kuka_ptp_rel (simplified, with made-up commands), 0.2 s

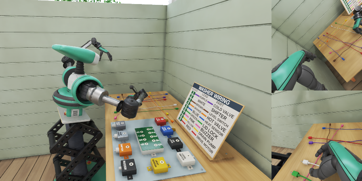R joints 76 56 -76 104 129 -67 -17, 382 -74 54, -64 27 -71, 39 92 0, 25, tips 15 17 125, 15 70 126, 7 44 74, -10 40 66, -21 39 60. L joints 18 108 29 93 125 -88 -14, 414 388 380, 0 0 -100, -85 52 0, 96, tips 15 12 123, 21 -106 124, 4 -106 125, -13 -107 122, -28 -104 102. Torso joints 208. Base. Camera -182 -1181 594, 50 81 -32, 85 -53 0

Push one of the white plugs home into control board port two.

R: PTP_REL {A1 -0.81, A2 -0.07, A3 -0.20, A4 0.00, A5 -0.44, A6 0.55, A7 -0.53}
R: GRIP(15.3)
R: SET_thumb({thumb_x 0.4, thumb_y 5.3, thumb_z -1.0})
R: SET_index({index_x 0.5, index_y -4.5, index_z -1.5})
